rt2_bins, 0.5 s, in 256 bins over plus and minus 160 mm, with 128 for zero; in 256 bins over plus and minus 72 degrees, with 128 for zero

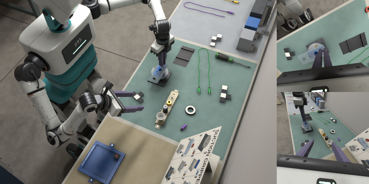R 488 -75 178, 37 68 -63, 88 -48 0, 80. L 455 254 85, 0 0 -100, 25 97 0, 8. Base. Camera 906 -639 1243, -33 47 -82, 86 50 -6

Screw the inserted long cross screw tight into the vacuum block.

0 128 128 128 128 128 128 96 128 128 128 128 128 84 255 128 128 128
